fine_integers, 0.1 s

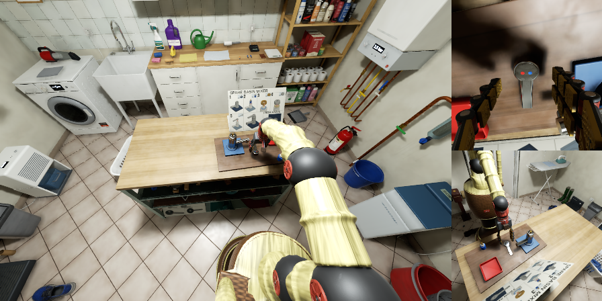R 674 114 930, 22 4 -97, -20 98 0, 70. Camera 51 207 1739, 57 11 -81, 19 -98 0
67445,11408,93025,-2878,29009,301,7046

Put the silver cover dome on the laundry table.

67410,11478,98080,-3368,28790,368,7045
